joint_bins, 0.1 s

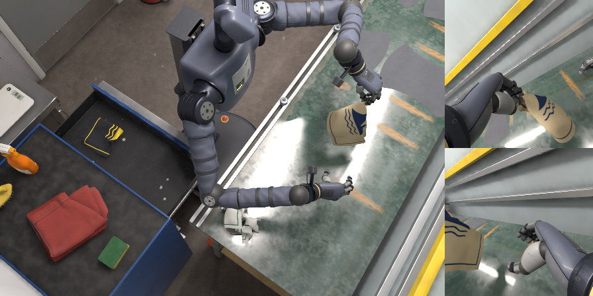R joints 33 35 -31 95 74 -45 29, 602 -95 166, -2 79 -61, 98 12 13, 62, tips 15 8 125, 21 85 125, 4 85 125, -13 86 122, -27 88 109. L joints 91 37 -64 114 56 -101 68, 545 123 368, 13 1 -99, -99 -4 -13, 0, tips 14 -50 120, 22 -58 125, 4 -57 125, -12 -53 122, -28 -55 110. Torso joints 708. Base. Camera 485 -710 1581, -21 32 -92, 86 52 -2

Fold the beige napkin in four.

127 129 129 131 127 129 130 165 128 128 128 128 128 128 128 128 128 128 128 128 128 128 128 126 132 131 129 132 135 118 0 128 128 128 128 128 128 128 128 128 128 128 128 128 128 128 128 128 128 128
